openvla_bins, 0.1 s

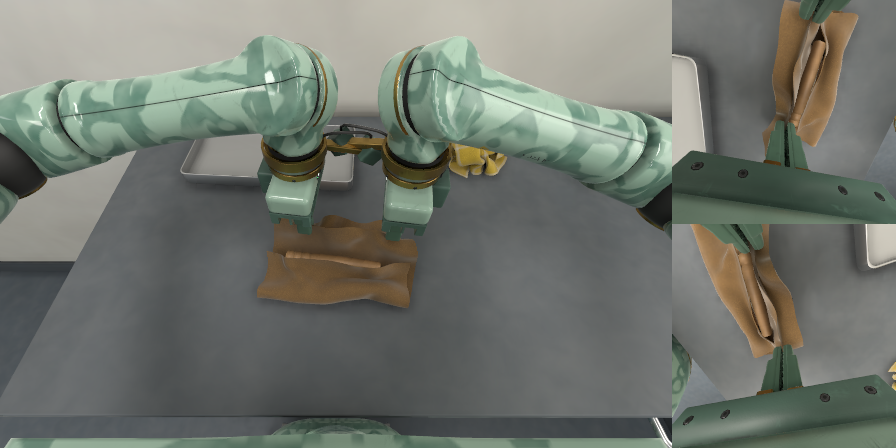R 83 8 432, 0 57 82, 15 -81 57, 2. L -45 -1 445, 0 57 82, -14 81 -57, 2. Base. Head 0 55. Camera 1318, 0 -57 -82

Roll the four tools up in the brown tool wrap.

128 128 128 128 128 128 5 128 128 128 128 128 128 7 128 128 128 128 128
